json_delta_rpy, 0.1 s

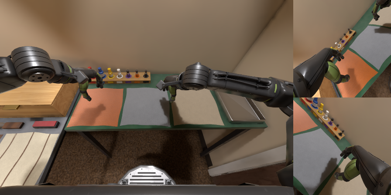R 457 -105 109, -1 0 -100, 97 25 -1, 60, tips 15 9 124, 24 84 125, 6 84 125, -10 40 66, -22 39 59. L 416 216 177, -2 1 -100, -95 31 2, 60, tips 15 -10 124, 24 -84 126, 6 -84 125, -10 -40 66, -21 -39 60. Base. Head 0 52. Camera 97 1 545, 62 0 -79, 0 -100 0

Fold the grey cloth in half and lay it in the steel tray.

{"right": {"position": {"x": 0.9, "y": 0.2, "z": -5.7}}, "left": {"position": {"x": 5.0, "y": -12.0, "z": -10.5}}}
